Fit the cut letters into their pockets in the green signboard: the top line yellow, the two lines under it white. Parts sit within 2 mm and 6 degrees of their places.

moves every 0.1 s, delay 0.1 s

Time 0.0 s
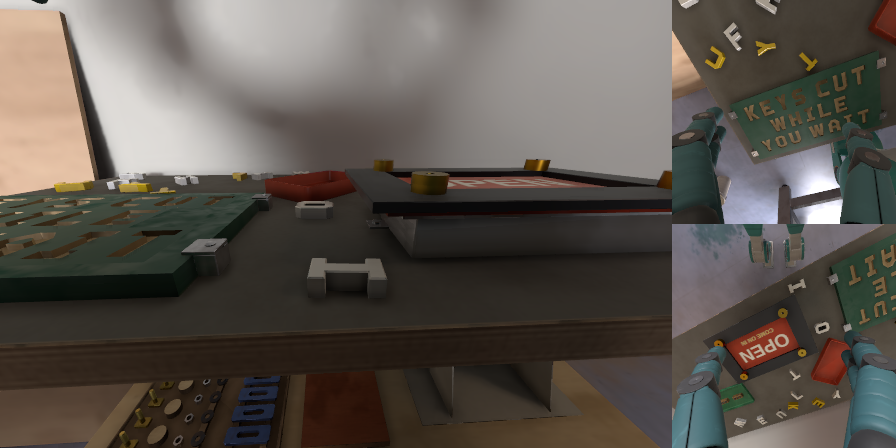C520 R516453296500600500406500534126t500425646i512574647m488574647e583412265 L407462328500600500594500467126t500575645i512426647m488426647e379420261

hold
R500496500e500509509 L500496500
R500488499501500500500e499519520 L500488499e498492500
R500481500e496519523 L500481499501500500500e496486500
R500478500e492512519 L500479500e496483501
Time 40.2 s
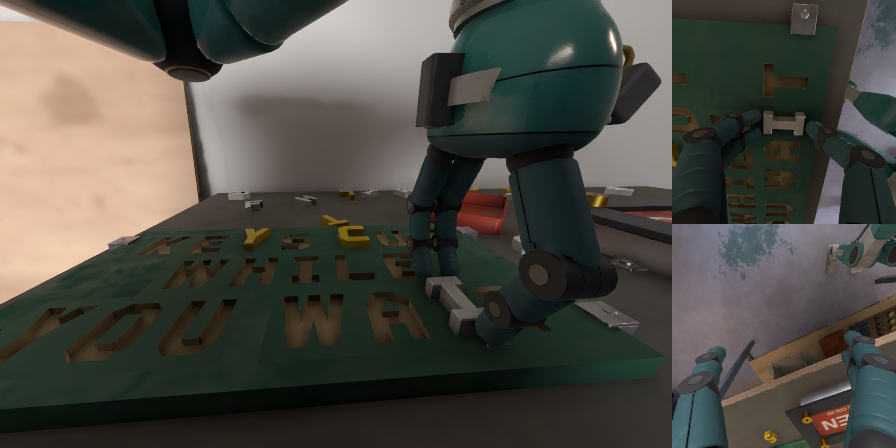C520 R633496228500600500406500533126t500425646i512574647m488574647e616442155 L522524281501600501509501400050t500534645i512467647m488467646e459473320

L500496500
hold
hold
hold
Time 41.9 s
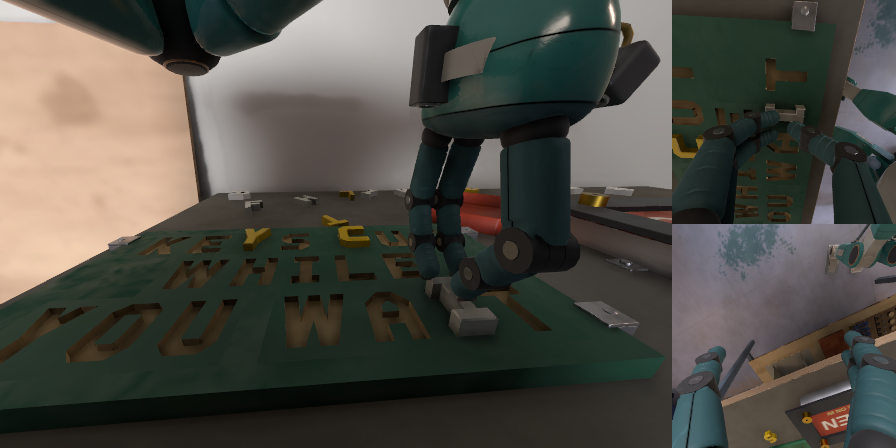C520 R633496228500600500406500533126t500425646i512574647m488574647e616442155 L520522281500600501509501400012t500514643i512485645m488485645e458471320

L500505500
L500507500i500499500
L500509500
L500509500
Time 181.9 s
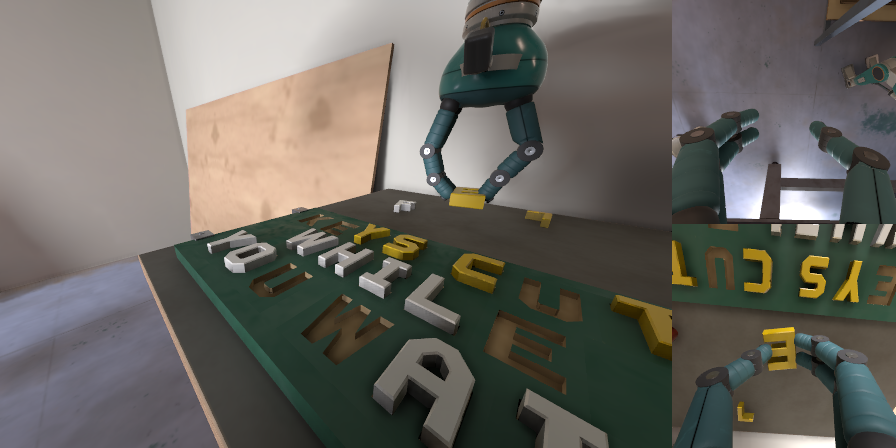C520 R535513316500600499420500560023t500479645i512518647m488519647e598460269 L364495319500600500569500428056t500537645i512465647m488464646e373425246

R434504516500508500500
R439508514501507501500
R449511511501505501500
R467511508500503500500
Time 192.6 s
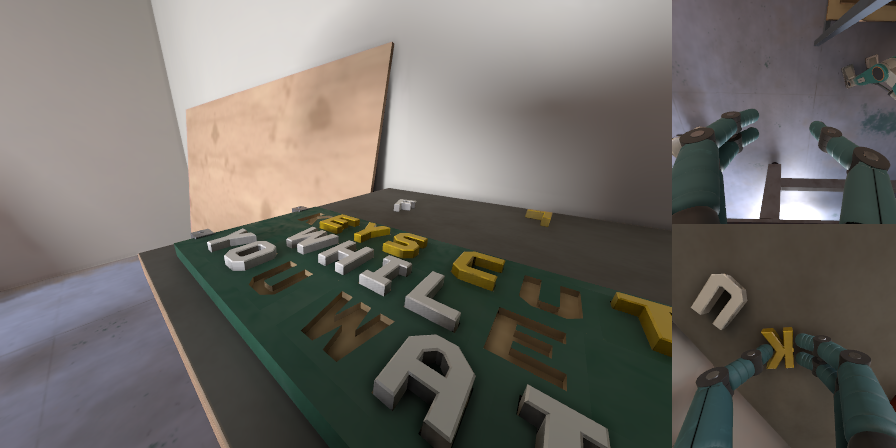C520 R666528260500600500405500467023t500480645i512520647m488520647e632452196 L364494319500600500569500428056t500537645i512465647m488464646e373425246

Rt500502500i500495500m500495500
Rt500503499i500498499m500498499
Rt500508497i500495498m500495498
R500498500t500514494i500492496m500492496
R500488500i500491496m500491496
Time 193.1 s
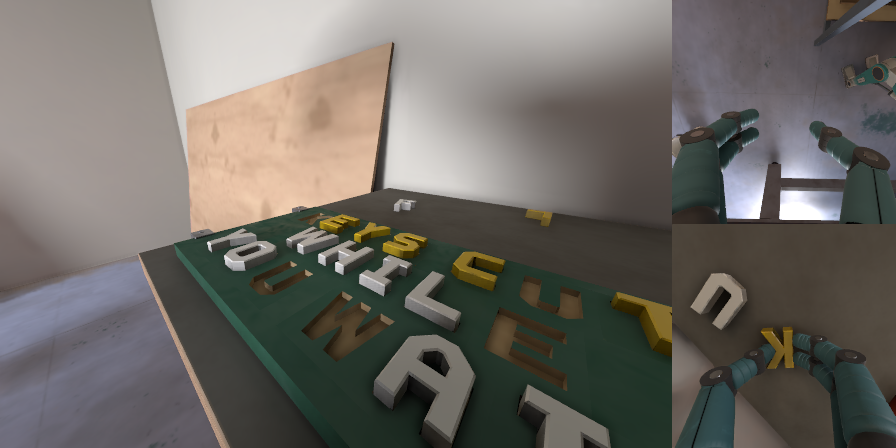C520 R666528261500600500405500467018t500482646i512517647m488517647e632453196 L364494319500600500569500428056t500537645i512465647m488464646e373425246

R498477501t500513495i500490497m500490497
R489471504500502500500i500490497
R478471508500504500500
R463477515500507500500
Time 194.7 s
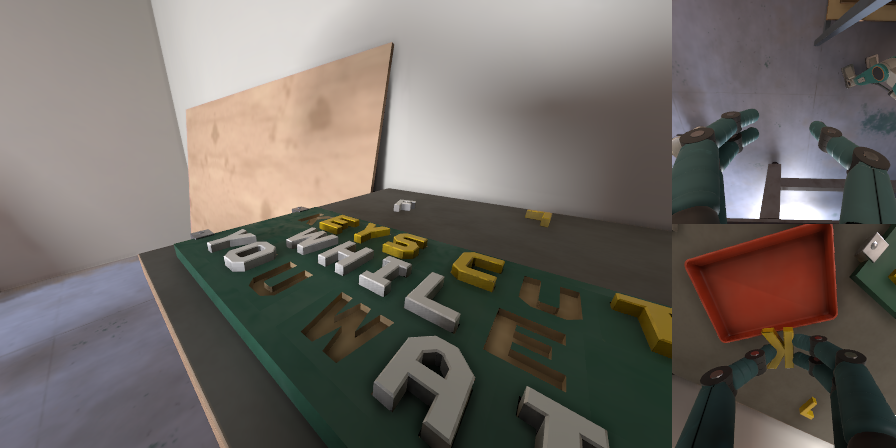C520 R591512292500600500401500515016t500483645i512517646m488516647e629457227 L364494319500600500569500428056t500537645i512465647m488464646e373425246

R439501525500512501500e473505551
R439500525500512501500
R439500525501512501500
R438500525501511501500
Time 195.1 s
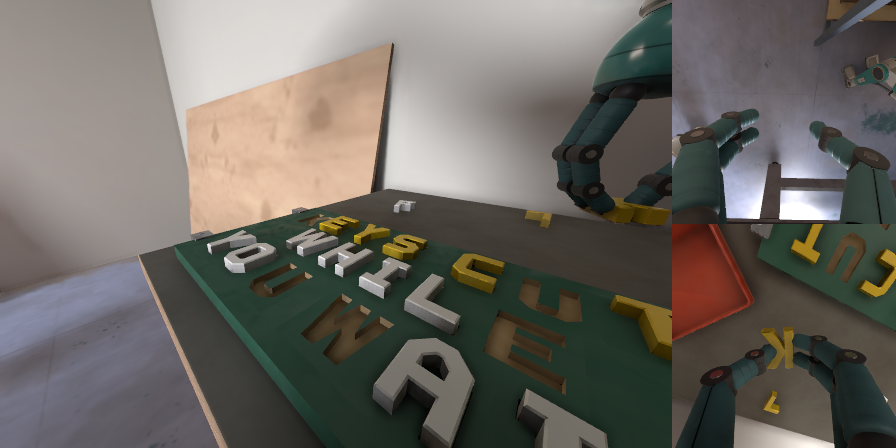C520 R565513303500600499405500531016t500483645i512517646m488516647e617459250 L364495319500600500569500428056t500537645i512465647m488464646e373425246

R438500525500511501500
R438500525500511500500
R439500525500512500500e447497534
R439500525501512500500e444495529
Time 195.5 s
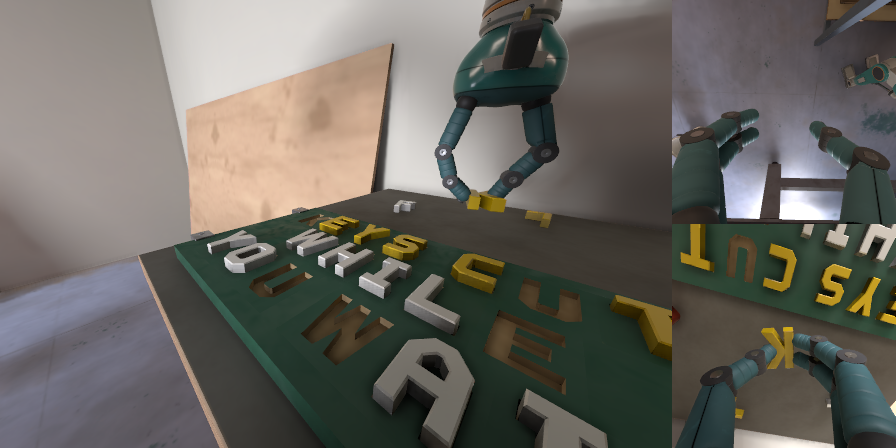C520 R538513315500600499412500547016t500483645i512517646m488516647e598461269 L364495319500600500569500428056t500537645i512465647m488464646e373425246

R438500525501511501500e442498524
R438502525501511501500e437500520
R440505524500511500500e434502514
R446508521500509500500e438503508
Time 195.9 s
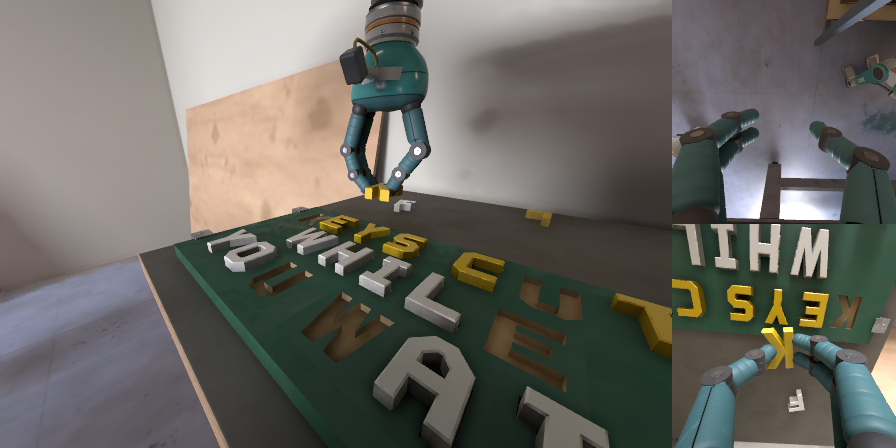C520 R512513326500600500421500561016t500483645i512517646m488516647e572460281 L364495319500600500569500428056t500537645i512465647m488464646e373425246

R455511517501507501500e446505504
R471511512501505501500e464505500
R486508507501503500500
R496506503
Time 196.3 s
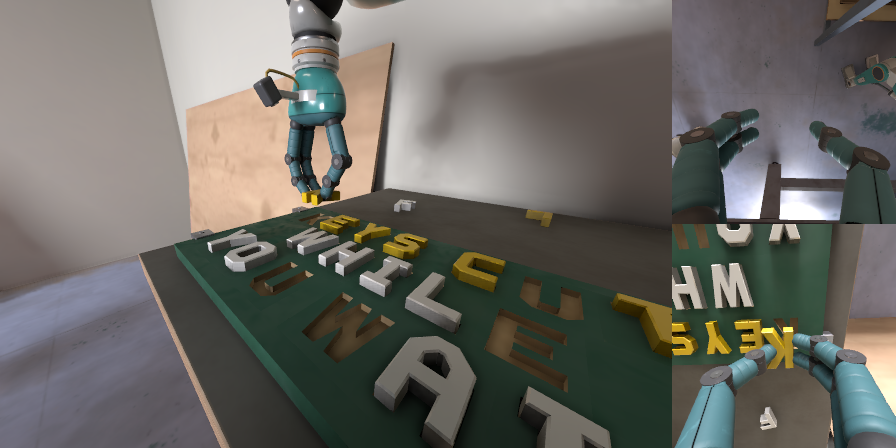C520 R492517334500600500429500570016t500483645i512517646m488516647e549461283 L363494319500600500569500428056t500537645i512465647m488464646e373425246

hold
hold
hold
hold
R500503500500500501500
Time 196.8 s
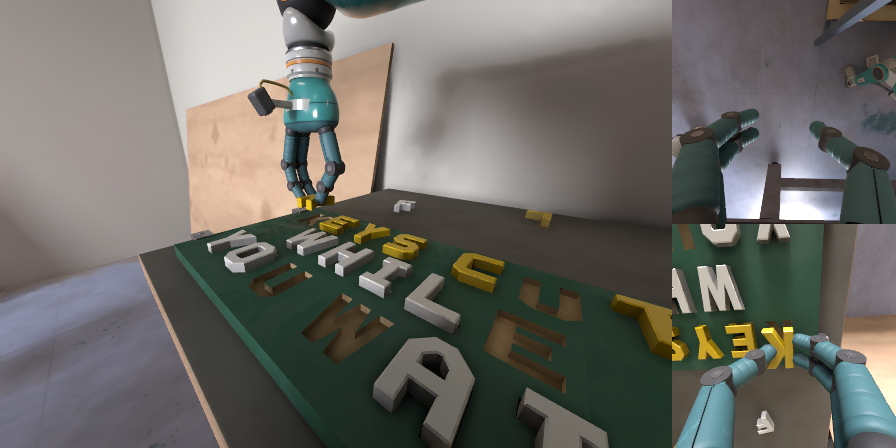C520 R491518335500600500429500571016t500483645i512517646m488516647e547462283 L364495319500600500569500428056t500537645i512465647m488464646e373425246

R500507500500499501500
R500509500500499501500
R499508500
R500508500
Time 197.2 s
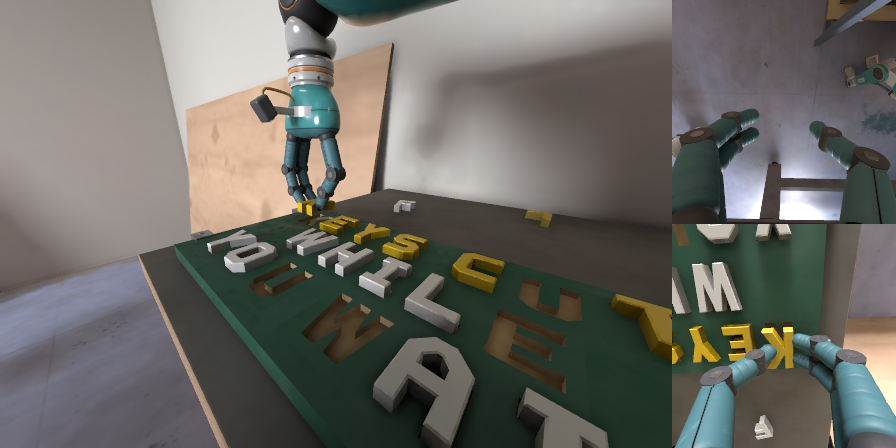C520 R491521335499600500429499570016t500483645i512517646m488516647e547464283 L364495319500600500569500428056t500537645i512465647m488464646e373425246

R500508500
R500507500
R500506500
R501504500
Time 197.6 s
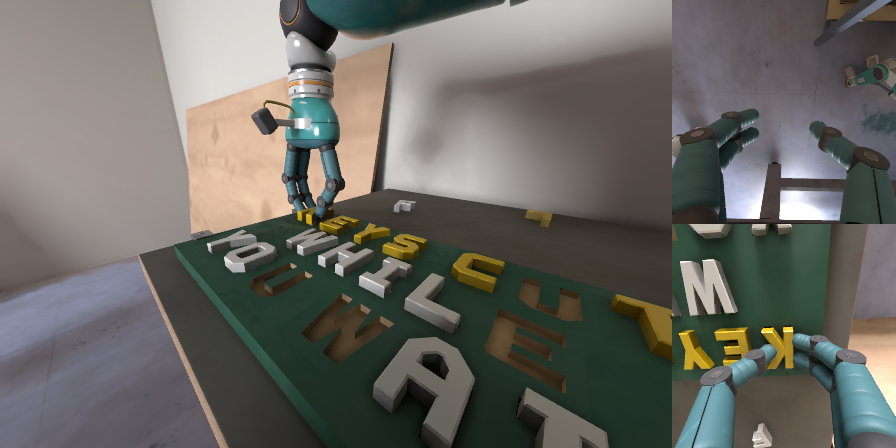C520 R491524334499600500429499570016t500483645i512516646m488516646e547466283 L364495319500600500569500428056t500537645i512465647m488464646e373425246

R501505500
hold
hold
hold
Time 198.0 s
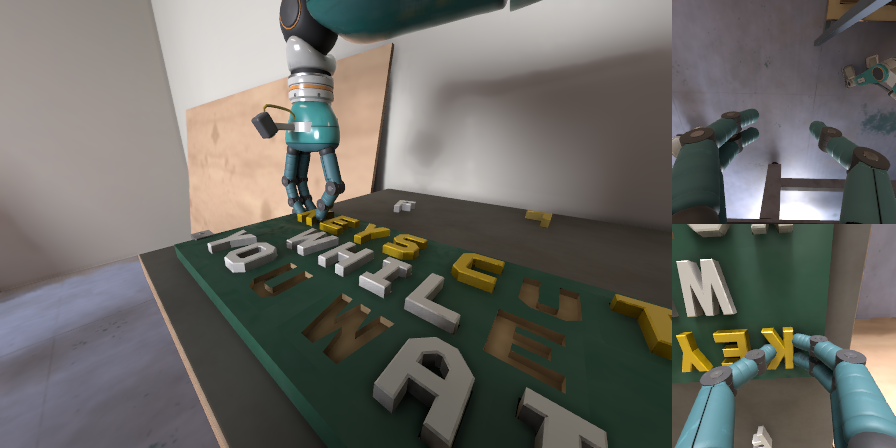C520 R491525334499600500429499570016t500483645i512516646m488516646e548466284 L364495319500600500569500428056t500537645i512465647m488464646e373425246

R500501501t500506498i500495498m500495498
Rt500499500i500499500m500499500
R501499501t500499500i500502500m500502500
R501497500t500498500i500503500m500503500
R501495500t500497500i500504500m500504500
R500493500t500497500
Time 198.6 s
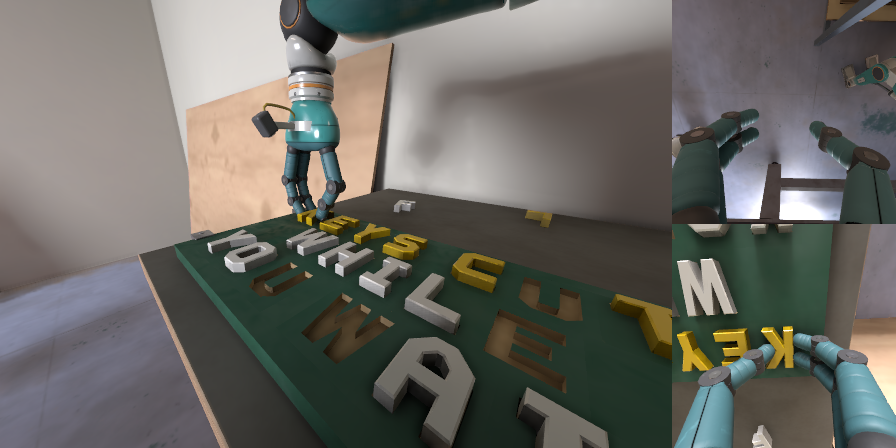C520 R491525334499600500429499570020t500481645i512518647m488518647e548466283 L364495319500600500569500428056t500537645i512465647m488464646e373425246

R500492500t500497500m500503500
R500493500
Ri500501500
Rt500499500
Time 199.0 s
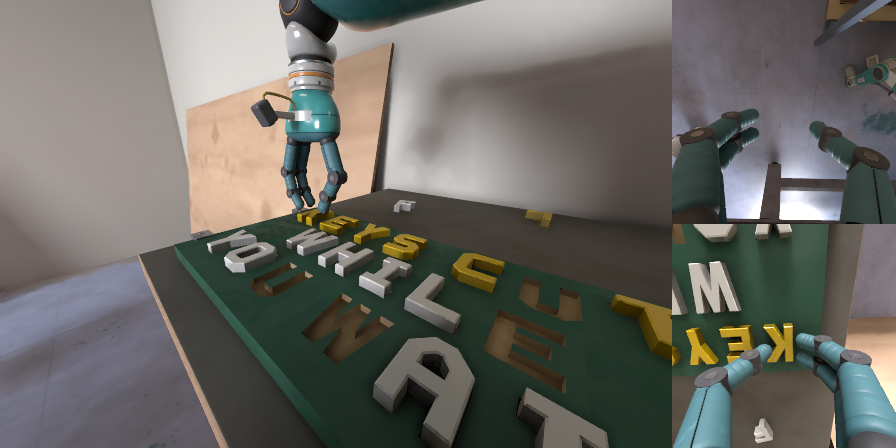C520 R491522334499600500429499570026t500478645i512521647m488521647e548464283 L364495319500600500569500428056t500537645i512465647m488464646e373425246

hold
hold
R499499500500507500500t500501500i500499500m500499500
R499498500500516500500t500508498i500494499m500494499
R499498500500525500500t500503500i500496500m500497500
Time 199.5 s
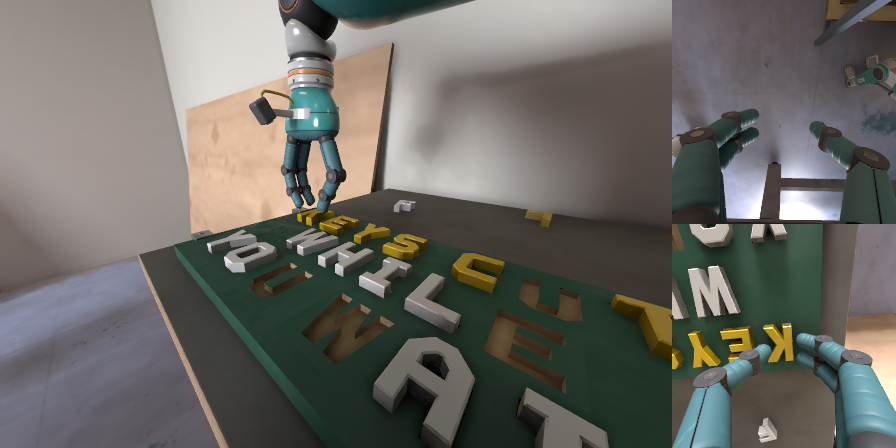C520 R491521334499600500434499575027t500478645i512521647m488522647e548464283 L364495319500600500569500428056t500537645i512465647m488464646e373425246

R499499500499530499500t500506499i500495499m500495499
R499500499499532499500t500513495i500489496m500489496e497496500
R499500499500531499500t500502500i500498500m500498500
R499501500500523500500t500496502i500502501m500502501
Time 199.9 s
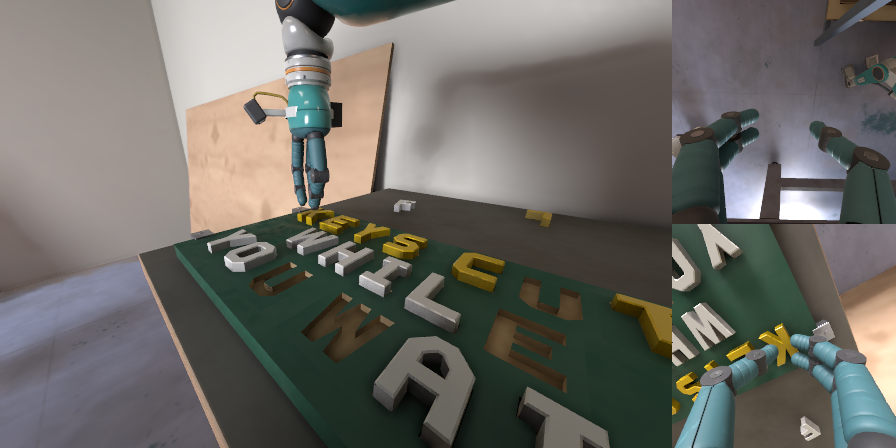C520 R491520334500600500467500594013t500485644i512515645m488516645e547463283 L364495319500600500569500428056t500537645i512465647m488464646e373425246

R499502500500514500500
R500504500
R500506500
R500510500500500500500
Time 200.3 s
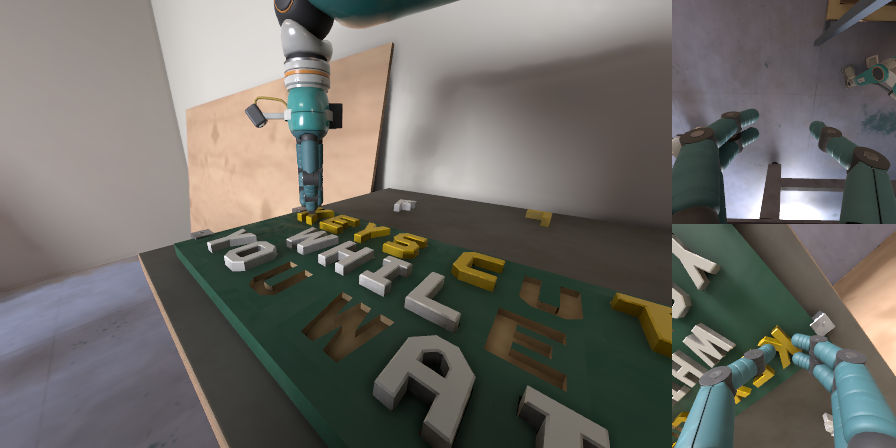C520 R491521334500600500491500600018t500482645i512516646m488517646e546463283 L364494319500600500569500428056t500537645i512465647m488464646e373425246

R500514500
R500516500
R500516500m500500501
R500510501t500501500i500499499m500499500
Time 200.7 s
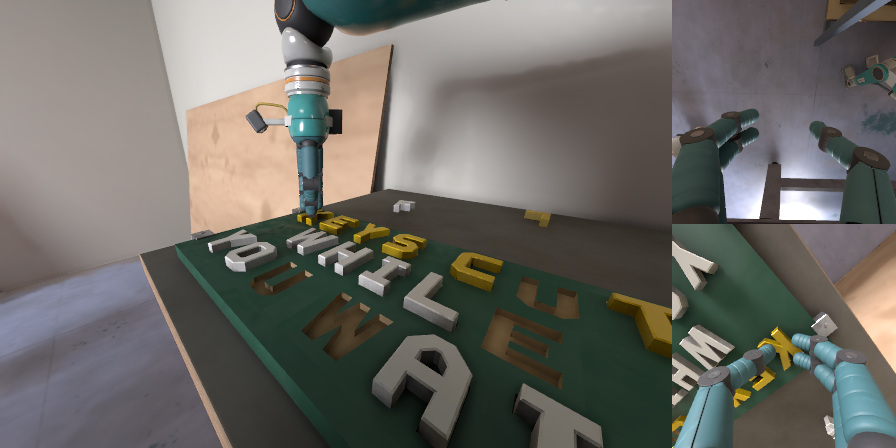C520 R489523335500600501489499599018t500482644i512517646m488518646e545465285 L362495316500600500571500429056t500537645i512465647m488464646e373426244

R500503501t500504499i500496499m500497500
R500502500t500508498i500494498m500494499
R500502500i500494499
Rt500496502i500504502m500502502
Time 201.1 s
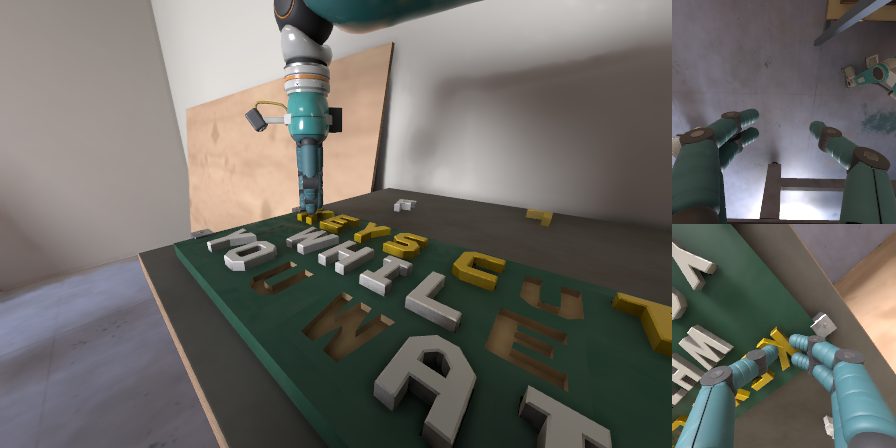C520 R490522334500600500491500600012t500486644i512514645m488516645e546464283 L364495319500600500569500428056t500537645i512465647m488464646e373425246

Ri500505502
Rm500506502
Rt500495502m500506502
Rt500495502i500501500m500506502
R500500500
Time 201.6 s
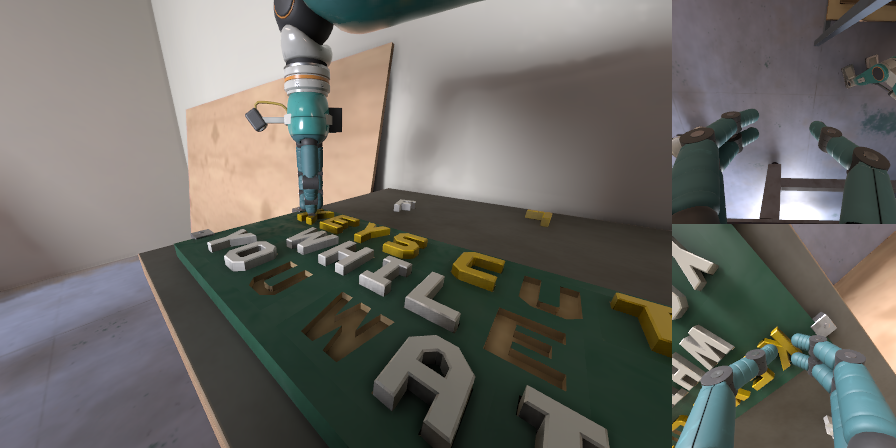C520 R490522334500600501491499600015t500484645i512516647m488516646e546465284 L364494319500600500569500428056t500537645i512465647m488464646e373425246

Rt500495501m500505502
Rt500496501
hold
hold
R501492500t500493500i500506500m500509501
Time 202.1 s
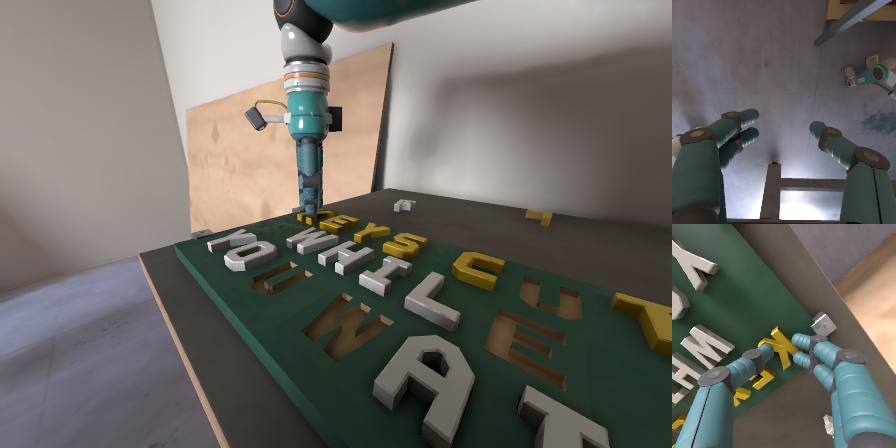C520 R490522334500600500491500600021t500480646i512517647m488518647e546464284 L364494319500600500569500428056t500537645i512465647m488464646e373425246

R503483499t500483499i500515500m500520500
R512479496500498500500t500481499i500520500m500520499
R524481491500496500500t500487500m500513499
R540487485500494500500t500495500m500505499
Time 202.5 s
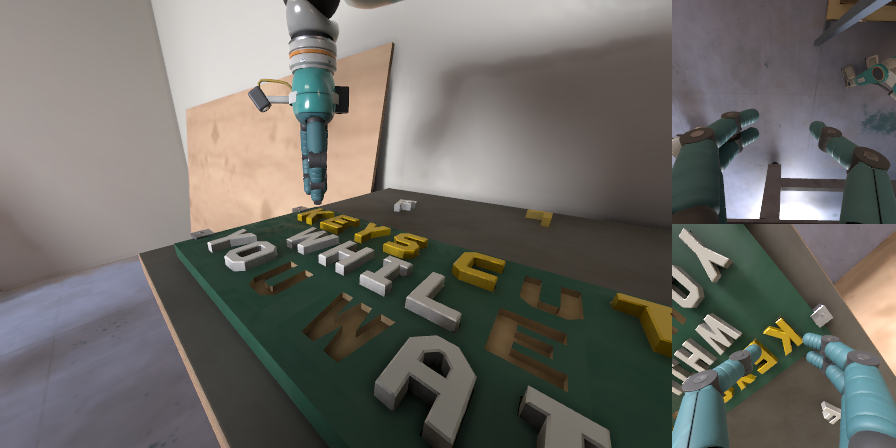C520 R494515333500600501489499599053t500464646i512532647m488536647e549462284 L364494319500600500569500428056t500537645i512465647m488464646e373425246

R553493479500493500500t500499500e563497494
R561498476500492500500e569498487
R564500474500491500500e568501481
R564500474499490500500e563502476
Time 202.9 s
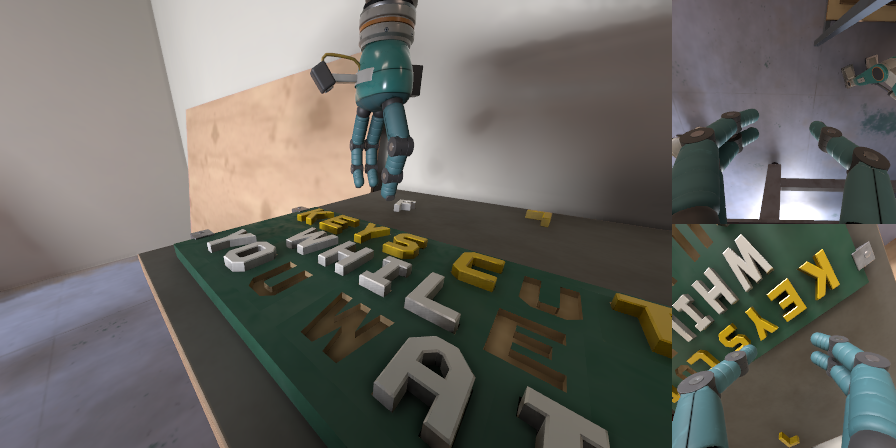C520 R517513323500600501478499598060t500461646i512537647m488538647e575460280 L364494319500600500569500428056t500537645i512465647m488464646e373425246

R564501475499490499500e559501471
R564500475499491499500e554500467
R563501474499491500500e551499462
R563500474499491500500
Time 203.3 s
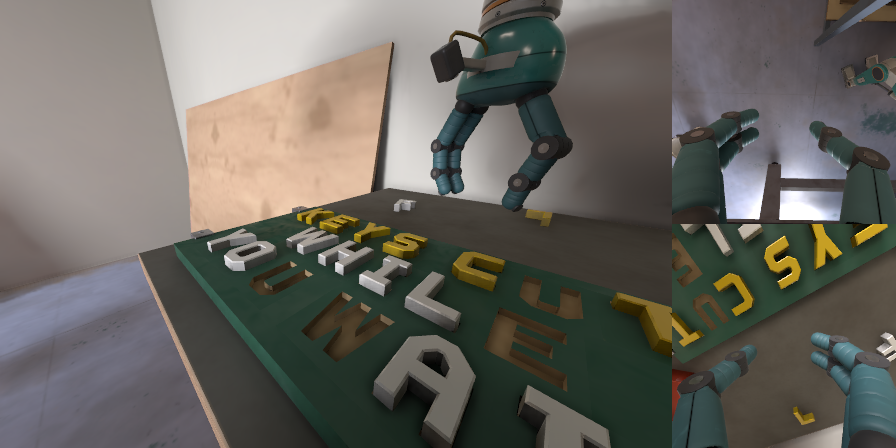C520 R544513312500600501464499593060t500461646i512537647m488538647e601460267 L364494319500600500569500428056t500537645i512465647m488464646e373425246

R564501474499491499500
R563500475499491499500
R563500475499491500500
R563500475500491500500
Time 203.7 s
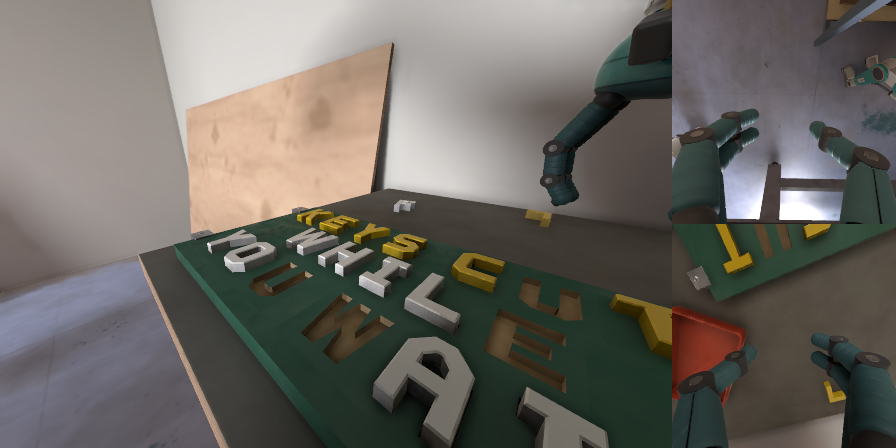C520 R571513300500600500452499588060t500461646i512537647m488538647e620460246 L364495319500600500569500428056t500537645i512465647m488464646e373425246

R563500475500490499500
R563499475499490499500e518487448
R563500475499491499500
R563500475499491499500
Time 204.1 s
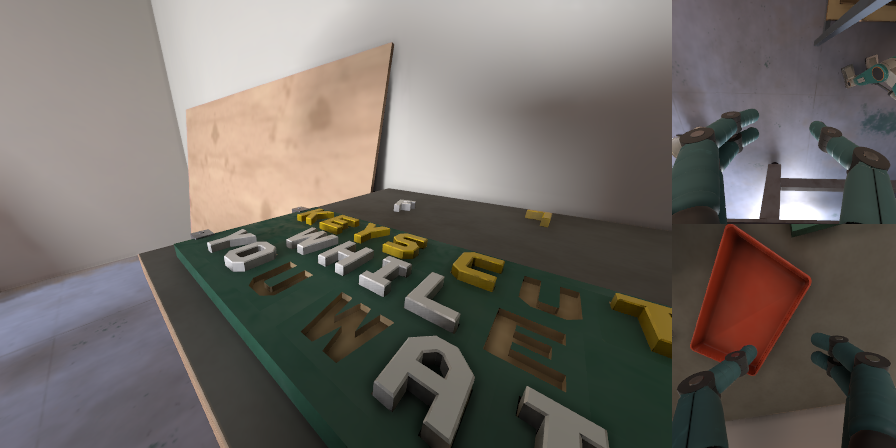C520 R599513289500600500440500580060t500461646i512537647m488538647e630456223 L364495319500600500569500428056t500537645i512465647m488464646e373425246

R563500475499490500500
R563500474500490500500
R563500475500491500500
R562499475499491500500
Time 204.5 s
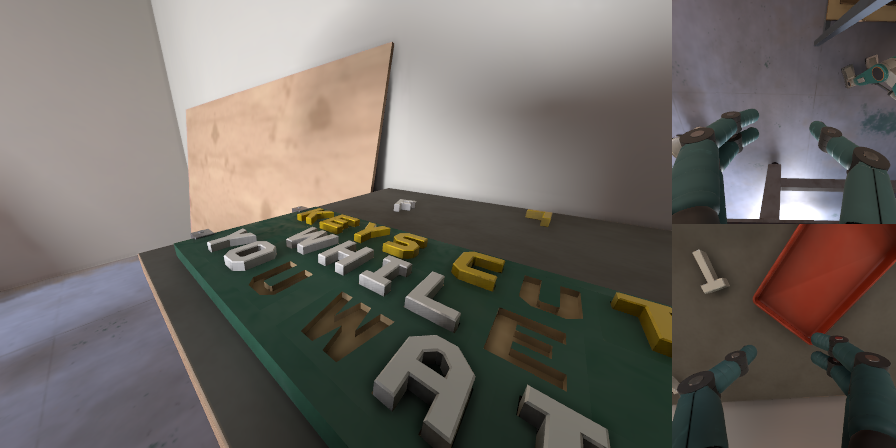C520 R626513277499600500430499571060t500461646i512537647m488538647e632452204 L364494319500600500569500428056t500537645i512465647m488464646e373425246

R563499476500490499500
R563500475500490499500
R563501475500491500500
R563503475500491500500
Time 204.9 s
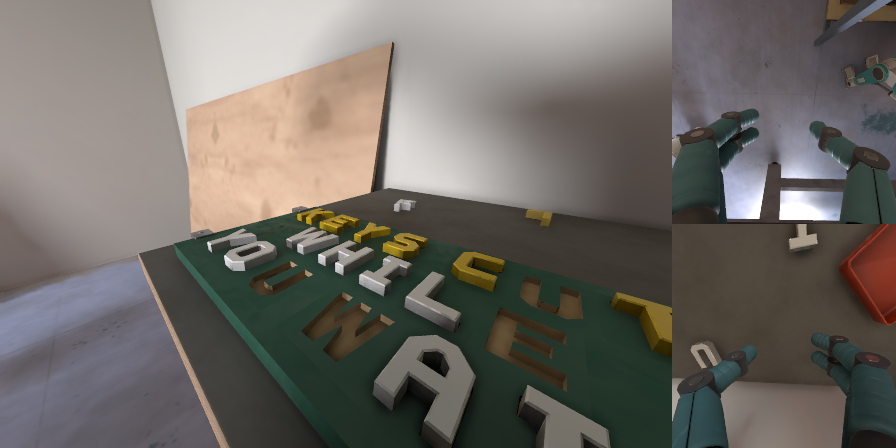C520 R654513266499600500421499561060t500461646i512537647m488538647e631449194 L364494319500600500569500428056t500537645i512465647m488464646e373425246

R562506476500490499500
R555510478499491499500
R546513482499493499500e503509515
R530513488500495499500
